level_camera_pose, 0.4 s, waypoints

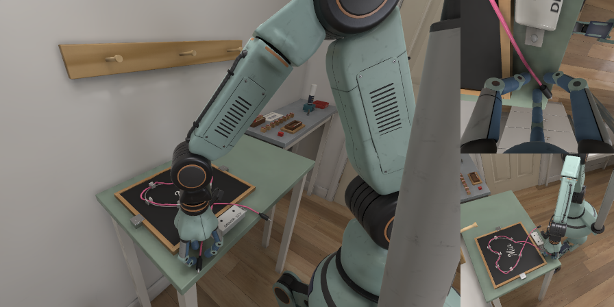R -62 476 343, 1 100 0, 49 0 -87, 27, tips 0 -22 147, 18 11 146, -18 11 147. Base. Camera 1271, 2 50 87, 100 -3 0
R485619336501600500549500413027t500500500i500500500m500500500 B500500500

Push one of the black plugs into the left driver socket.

R485619336501600500549499413021t500506500i496498500m505497500
